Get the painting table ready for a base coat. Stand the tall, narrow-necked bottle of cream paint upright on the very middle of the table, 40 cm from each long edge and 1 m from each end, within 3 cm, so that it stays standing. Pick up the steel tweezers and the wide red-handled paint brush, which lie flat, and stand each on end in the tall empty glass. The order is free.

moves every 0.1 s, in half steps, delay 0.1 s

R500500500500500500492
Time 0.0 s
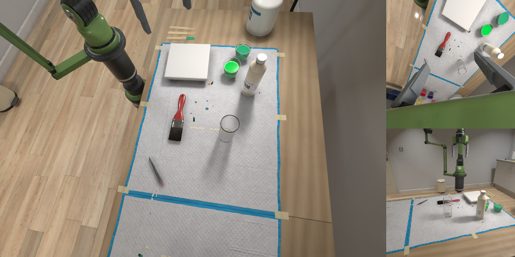C571 R481576345500600500580500560104

R504506501504504499500
R510514502513512499500
R524536503526526495500
R542564505539538492500
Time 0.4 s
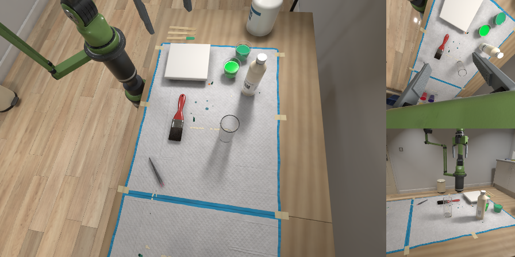C571 R482578346501600506584496555096

R556586504550548488500
R565592503553552489500
R567592502555554489500
R569592500556556487500
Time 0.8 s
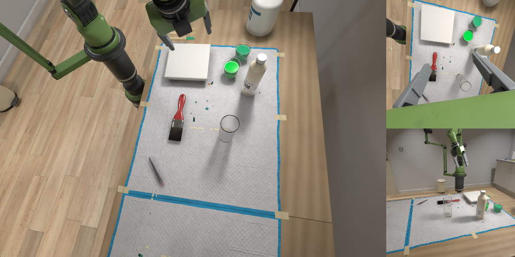C571 R494596347515591538596477518096

R570590498556556487500
R570588496556556487500
R573588493556556487500
R572588488556556487500
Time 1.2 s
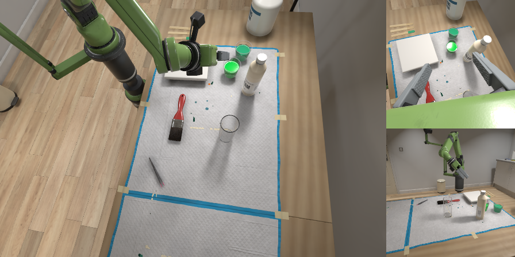C571 R509614346542568560591472468096

R574588489554556487500
R578592488554556487500
R581586494550552488500
R581572505543542491500
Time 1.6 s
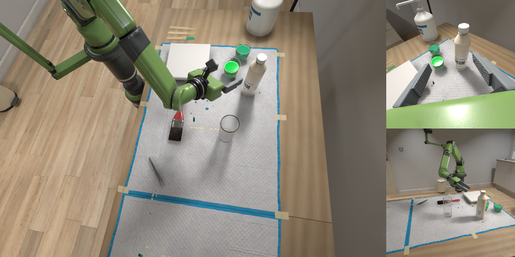C571 R524633344571539559568487427096

R569550510530530494500
R550528515515518497500
R528510512505508497500
R513504507
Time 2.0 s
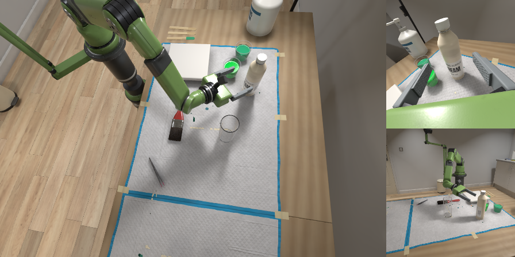C571 R537642347582526550552500415096

R504500503500500500500
hold
hold
R509504506
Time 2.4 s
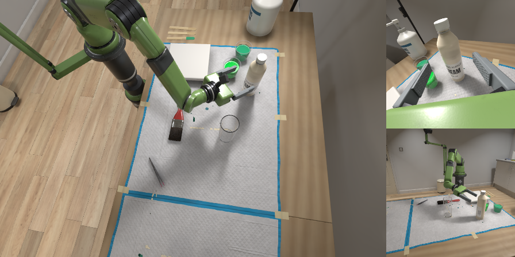C571 R538642347583526550552500414096

R520508510
R539512520
R553516528
R560518535
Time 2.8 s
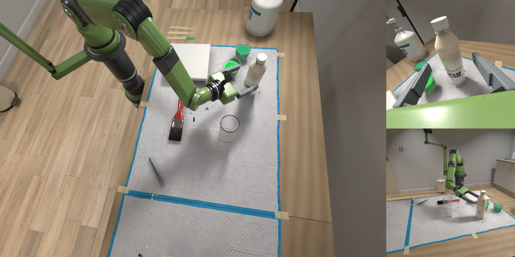C571 R543644350582526550552500415096

R556518534
R544514525
R531508517
R516506510
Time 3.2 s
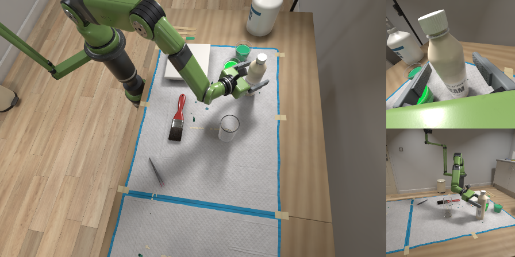C571 R553647356582526550552500415096

R511502506
R505502503
hold
hold
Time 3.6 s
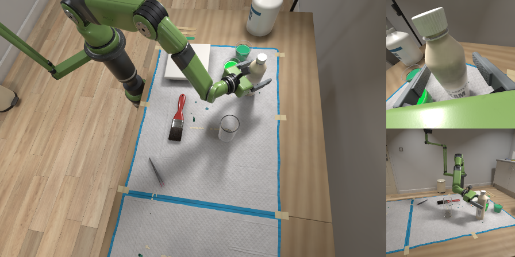C571 R556648358583526550552500415096

hold
R500500500500500500460
R500500500500500500460
R500500500500500500460
hold
R500500500500500500462
hold
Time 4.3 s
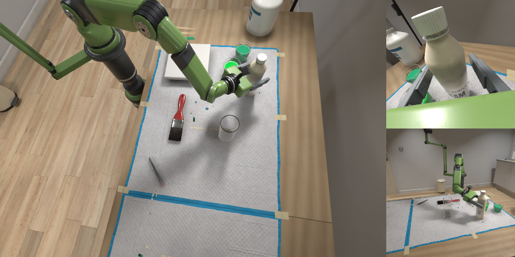C571 R556648358583526550552500415074

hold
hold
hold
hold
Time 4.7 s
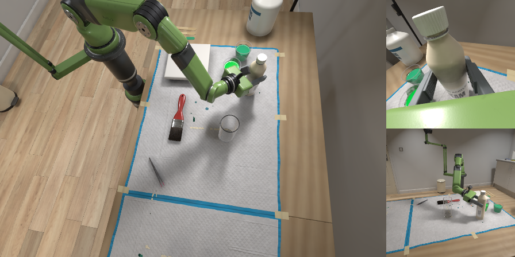C571 R556648358583526550552500415055

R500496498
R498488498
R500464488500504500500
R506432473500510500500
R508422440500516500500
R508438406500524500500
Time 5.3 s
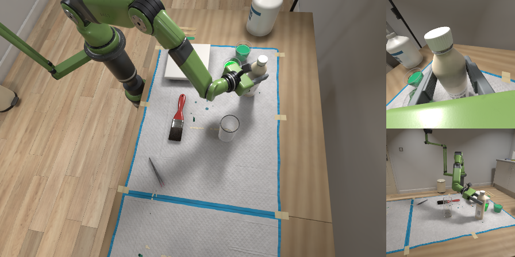C571 R556641355584526547549500413056

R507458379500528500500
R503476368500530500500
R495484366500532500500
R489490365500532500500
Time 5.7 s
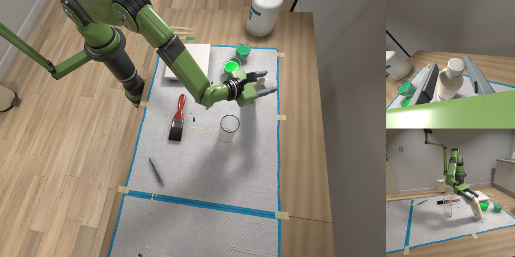C571 R558631332591526531532500405057

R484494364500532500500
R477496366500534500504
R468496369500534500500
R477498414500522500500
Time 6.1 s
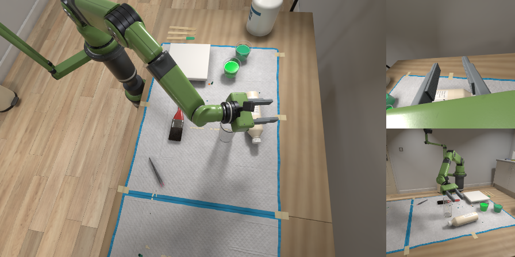C571 R555629303596526509509500400050

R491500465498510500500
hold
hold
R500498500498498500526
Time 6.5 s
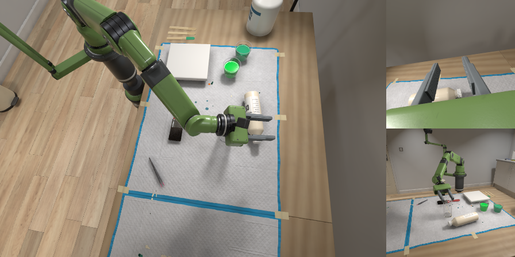C571 R552629292597526499499500400050

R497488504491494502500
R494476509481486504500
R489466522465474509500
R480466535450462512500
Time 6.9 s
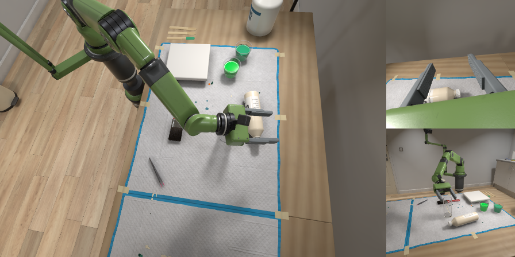C571 R552627293596527502504493400076

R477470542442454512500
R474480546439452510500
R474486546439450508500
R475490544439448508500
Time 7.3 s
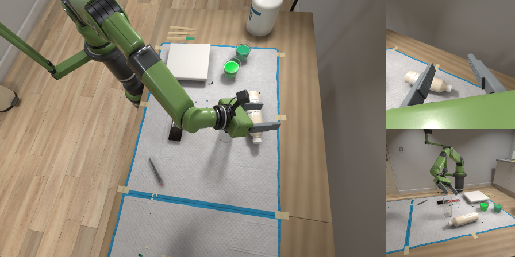C571 R547620301591538517534457416076

R477492542440446506500
R479496541442446504500
R482498537444446503500
R482500535444444503500
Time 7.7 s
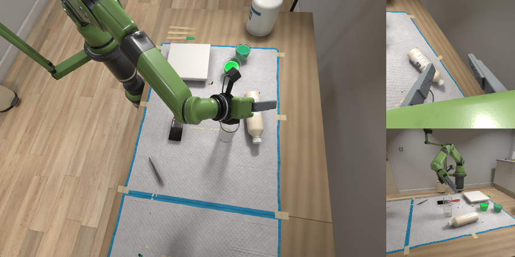C571 R542619310580552531560431460076

R485500532444442503500
R486502528445442501500
R488504526447442501500
R491506525449440502500
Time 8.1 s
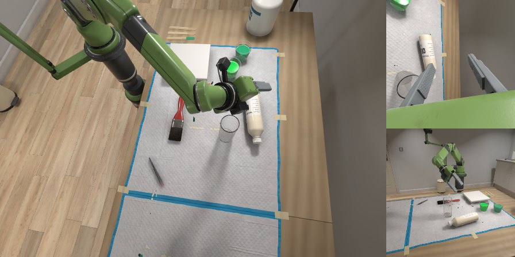C571 R539619316565566536565426518076

R494508521449440500500
R494510519451440500500
R496510518451438500500
R499514516453436502500
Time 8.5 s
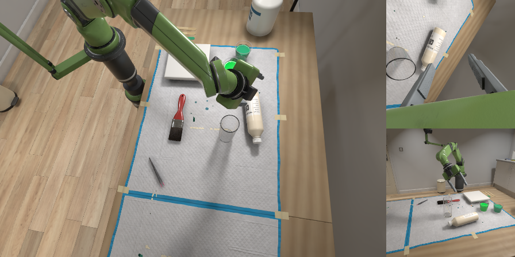C571 R537620321550580534546443568076

R499516514453436502500
R502518511454436503500
R506520509456436503500
R509526508456434505500
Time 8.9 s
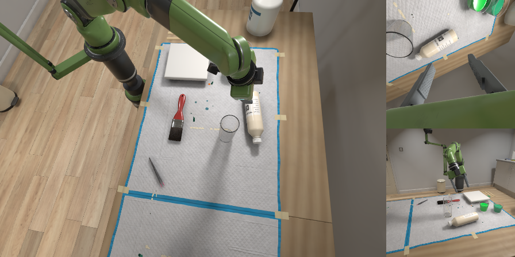C571 R537623324535591524506472596076

R511530506456434505500
R515534505456434507500
R518538504457434509500
R520544502459434510500
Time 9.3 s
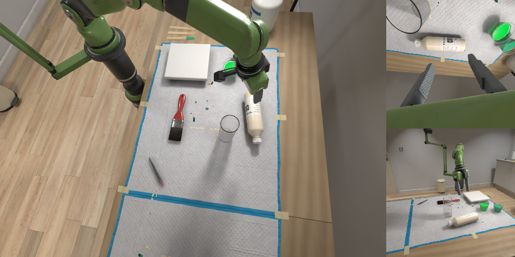C571 R539629325524597508460502592076

R524550501459434512500
R529556500458434514500
R531560498458436516500
R532566494457436518500
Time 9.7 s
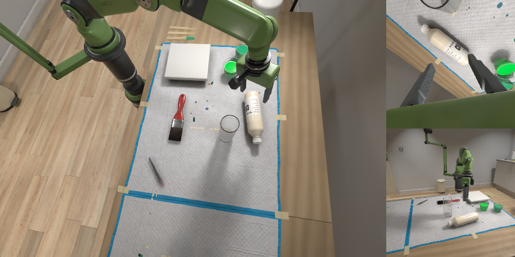C571 R544640325517598487421521558076

R530568494459440518500
R527568496464448517500
R519552496475464511500
R511536496484478507500
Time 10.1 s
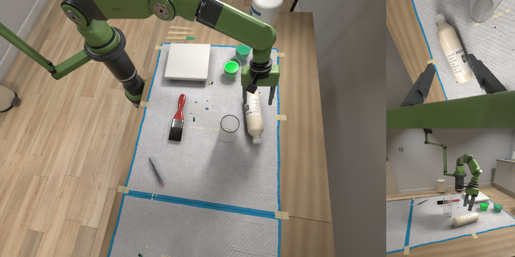C571 R550654325515593466403520513076

R505516497493490503500
R500506500
R500500500500500500500
hold
